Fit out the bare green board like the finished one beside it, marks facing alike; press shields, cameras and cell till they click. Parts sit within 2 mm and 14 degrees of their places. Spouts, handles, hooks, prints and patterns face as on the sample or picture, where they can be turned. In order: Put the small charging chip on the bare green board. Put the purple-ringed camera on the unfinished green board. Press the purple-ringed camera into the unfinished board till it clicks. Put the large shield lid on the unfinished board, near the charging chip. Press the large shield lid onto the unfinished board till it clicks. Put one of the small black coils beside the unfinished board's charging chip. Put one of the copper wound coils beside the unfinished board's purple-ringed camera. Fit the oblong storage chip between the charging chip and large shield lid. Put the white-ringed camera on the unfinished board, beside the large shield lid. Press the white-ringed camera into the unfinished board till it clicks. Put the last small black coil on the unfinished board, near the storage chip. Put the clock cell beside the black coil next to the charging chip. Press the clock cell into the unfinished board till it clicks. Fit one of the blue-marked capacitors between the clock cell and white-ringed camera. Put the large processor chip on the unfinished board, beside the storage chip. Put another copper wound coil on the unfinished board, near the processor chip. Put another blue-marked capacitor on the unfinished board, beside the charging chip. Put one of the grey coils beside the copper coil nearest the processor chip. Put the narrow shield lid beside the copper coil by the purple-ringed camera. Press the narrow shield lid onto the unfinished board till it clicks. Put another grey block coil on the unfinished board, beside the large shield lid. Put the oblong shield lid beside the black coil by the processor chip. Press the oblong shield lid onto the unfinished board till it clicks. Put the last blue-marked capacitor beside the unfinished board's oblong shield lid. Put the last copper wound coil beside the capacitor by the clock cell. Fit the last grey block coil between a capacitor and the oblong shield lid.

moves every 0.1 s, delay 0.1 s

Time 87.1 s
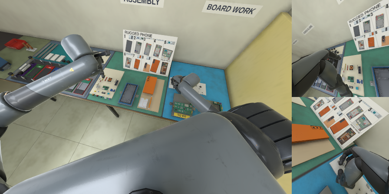C561 R557659362500600499488501599003t517533607i525560609m506544574r487540566e599603253 L437601349500600500535500406096t517513622i529394623m506393625r482393621e388565256

R496506521501514500500
R498504510501507499500
R500501503
hold
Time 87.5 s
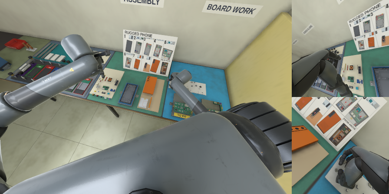C561 R556661371500600499507501600003t517533607i525560609m506544574r487540566e588611261 L437601349500600500535500406096t517513622i529394623m506393625r482393621e388565256

hold
R500503500500500501500
R500507500
R501509499
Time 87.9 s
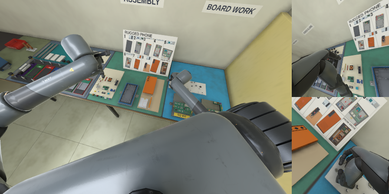C561 R556662371499600500507500600003t517533607i525560609m506544574r487540566e588611261 L437601349500600500535500406096t517513622i529394623m506393625r482393621e388565256

R500509499
R500508499
R500506500
R500504500
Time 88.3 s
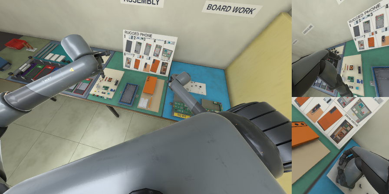C561 R556666371499600500507500600003t517533607i525560609m506544574r487540566e587611261 L437601349500600500535500406096t517513622i529394623m506393625r482393621e388565256

R500503500t501502500i500497500
Rt500505500i499495500
hold
R500500500i500495500
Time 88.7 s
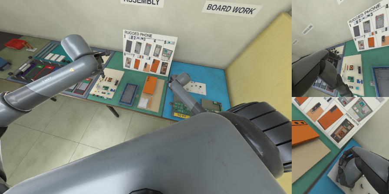C561 R556667371499600500507500600000t517535607i525558609m506544574r487540566e587611261 L437601349500600500535500406096t517513622i529394623m506393625r482393621e388565256

Rt501500499i500498499
Rt501502498i500496497m500500498r500500498
Rt501503498m500500497r500500497
R500498500t501505498i500495498
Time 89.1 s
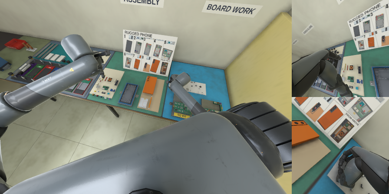C561 R556666371499600500507500600000t517534608i525557609m506544574r487540566e587611261 L437601349500600500535500406096t517513622i529394623m506393625r482393621e388565256

R500494500m500500497r500500497
R500490500m500500497r500500497
R500488498m500500497
R503486492m500500497r500500497
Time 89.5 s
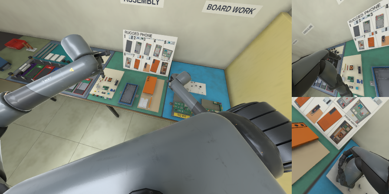C561 R556664371499600500507500600000t517535608i525556610m506544570r487540562e587611261 L437601349500600500535500406096t517513622i529394623m506393625r482393621e388565256

R506485484
R511488471500501500500m500500497r500501497
R515492459500502500500e515490460
R518496449500502500500
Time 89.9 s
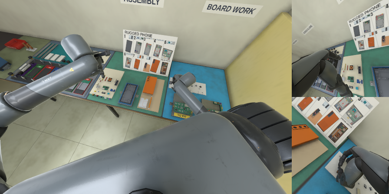C561 R559658361499600500508500600000t517535608i525556610m506544567r487541559e591610254 L437601349500600499535500406096t517513622i529394623m506393625r482393621e388565256

R520498445500502500500m500501498r500501499
R521499444500502500500
R520499444499502500500
R519500443499502500500
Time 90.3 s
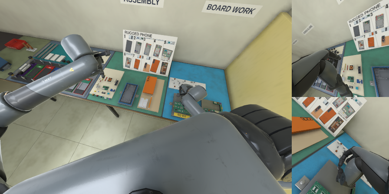C561 R568658337499600500511500599000t517535608i525556610m506545564r487542557e595602230 L437601349500600500535500406096t517513622i529394623m506393625r482393621e388565256

R520500444500502499500e497464446
R519502448500502499500
R516504455
R512505467499501500500
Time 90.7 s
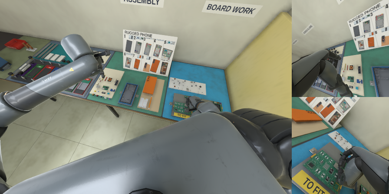C561 R576658313499600500514500599000t517535608i525556610m506545564r487542557e594587206 L437601349500600500535500406096t517513622i529394623m506393625r482393621e388565257

R507505479
R504503490
hold
hold
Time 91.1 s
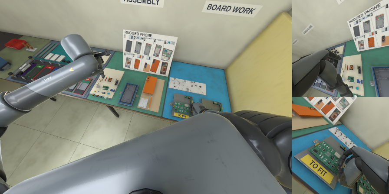C561 R579660305499600499515501599000t517535608i525556610m506545564r487542557e590579198 L437601349500600500535500406096t517513622i529394623m506393625r482393621e388565256

hold
R500503500
R500505500
R500506500
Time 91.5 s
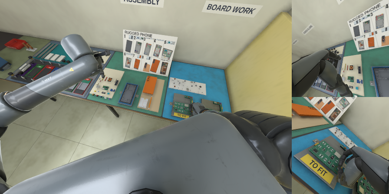C561 R579661305499600499515501599000t517535608i525556610m506545564r487542557e590580198 L437601349500600500535500406096t517513622i529394623m506393625r482393621e388565256

R500506500
R500505500
R500504500
R500503500
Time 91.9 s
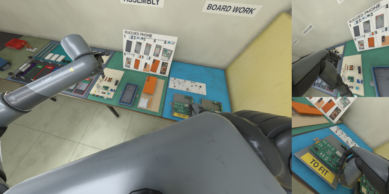C561 R579663305499600499515501599000t517534608i525556610m506545564r487542557e590581198 L437601349500600500535500406096t517513622i529394623m506393625r482393621e388565256

R500502500t501504498i500497498
Rt500501499i500499499
Rt500499500i500501500
Rt500498500i500502500
Rt500498501i500503501
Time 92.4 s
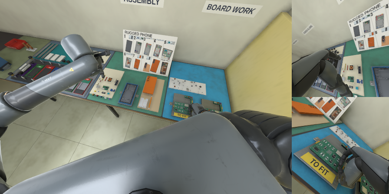C561 R579663306499600499514501599000t517534607i525556609m506545564r487542557e589581199 L437601349500600500535500406096t517513622i529394623m506393625r482393621e388565256

Rt500497501i500504501
Rt500496501
Ri500503501
Rt500496501i500503501
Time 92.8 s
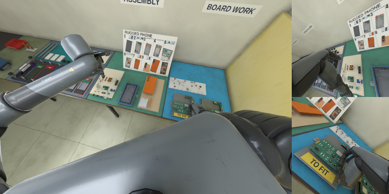C561 R579663306499600499514501599003t517532607i525560610m506545564r487542557e589581199 L437601349500600500535500406096t517513622i529394623m506393625r482393621e388565256

Ri500501500
Ri500500499
Rt500498501i500499500
Ri500499500
Rt500501500i500501500m500500501r500500501
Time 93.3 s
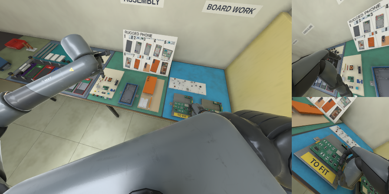C561 R579663305499600499514501599007t517529608i525560610m506545564r487542557e589582199 L437601349500600500535500406096t517513622i529394623m506393625r482393621e388565256

R500498500i500501500
R500495499t500503500i500496500m500499511r500498509
R500495500t500505500i499494500m500499510
Rt500505500
Ri499494499
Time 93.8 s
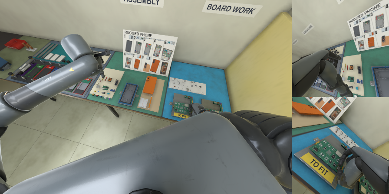C561 R579662305499600499515501599002t517532608i525558610m506543572r487540564e590581198 L437601349500600500535500406096t517513622i529394623m506393625r482393621e388565256

Rt500503500i499494500
Rt500503500i500495500
Rt500504500
R500502500t500504499
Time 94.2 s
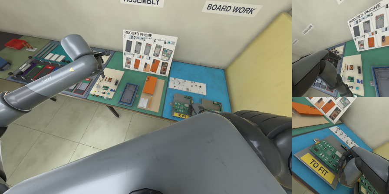C561 R579662305499600499515501599000t517536608i524551609m506544575r487540566e590581198 L437601349500600500535500406096t517513622i529394623m506393625r482393621e388565256

R500504500t500505499
R500504500t500501499i500498499
R500504499t501503498i500497497m500500498r500501498
R500506499t501503498i500496497m500500497r500500497
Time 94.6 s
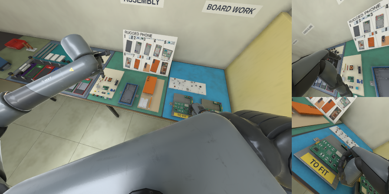C561 R579663306499600499514501599000t517539608i524550609m506544575r487540566e590581199 L437601349500600500535500406096t517513622i529394623m506393625r482393621e388565256

R500507499
R500508500m500500497r500500497
R500508500m500500497r500500497
Rm500500497
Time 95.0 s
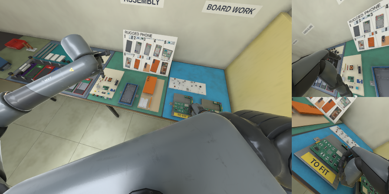C561 R579664306499600500514500599000t517539606i524549607m506544572r487540563e589582199 L438601349500600500535500406096t517513622i529394623m506393625r482393621e388565257

Rm500500497r500500497
hold
Rm500500497r500501497
hold
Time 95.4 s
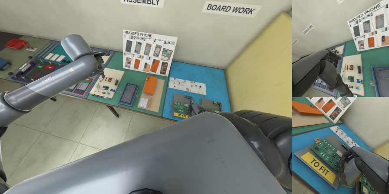C561 R579664306499600500514500599000t517539606i524549607m506544568r487540559e589582199 L438601349500600500535500406096t517513622i529394623m506393625r482393621e388565257

R500506499500501499500
R500503499500502498500m500501498r500501499
R500501500
R500499500
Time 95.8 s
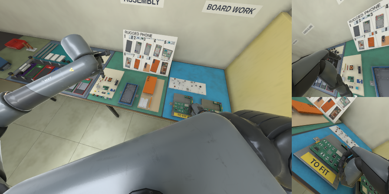C561 R579663306500600500516500599000t517539606i524549607m506544565r487542557e587582198 L437601349500600500535500406096t517513622i529394623m506393625r482393621e388565256

R500498500r500501500
R501496500
R501493500
R500491501
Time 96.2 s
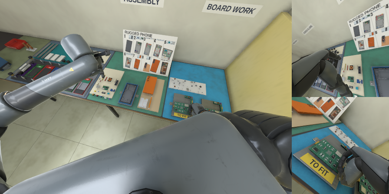C561 R579662305500600500516500599000t517539607i524549608m506545564r486543557e587582198 L437601349500600500535500406096t517513622i529394623m506393625r482393621e388565256

R502491506t501501499i500500499m500499502r500499502
R505492514t501497500i501506500m500499507r500499505
R510495526t500494501i501510501m500499509r500497507e522508523
R514498537t500494501i501509501r500498507e527512533
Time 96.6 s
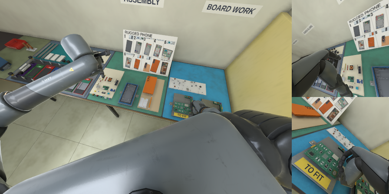C561 R581658310500600500516500599000t517538607i524552608m506544568r487542560e590582200 L437601349500600500535500406096t517513622i529394623m506393625r482393621e388565257

R517500545500499501500m500500505r500499505e526516540
R518500549
R519500550
R519500550
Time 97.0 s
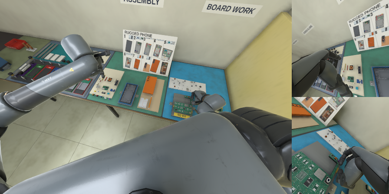C561 R588658330500600500515500599003t517533607i525560609m506543575r487540566e601588216 L437601349500600500535500406096t517513622i529394623m506393625r482393621e388565256

R519500549
R519500549
R518501550500500500500
R518501549
